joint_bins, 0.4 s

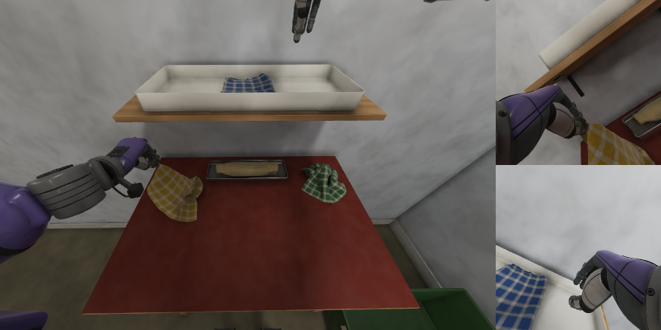R joints 123 31 -81 86 60 -85 62, 592 -116 525, 29 0 -96, 94 -15 29, 22, tips 15 28 124, 21 65 125, 4 65 125, -13 66 122. L joints 22 77 -27 137 7 -55 74, 447 273 244, 49 1 -87, -87 -1 -49, 0, tips 14 -40 125, 22 -52 126, 3 -49 126, -12 -47 122. Torso joints 524. Base. Head 0 46. Camera 103 0 582, 70 0 -72, 0 -100 0

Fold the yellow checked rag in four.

128 128 128 128 128 128 128 60 128 128 128 128 128 128 128 128 128 128 128 128 132 130 129 130 137 127 123 0 128 128 128 128 128 128 128 128 128 128 128 128 128 128 128 128 128 128
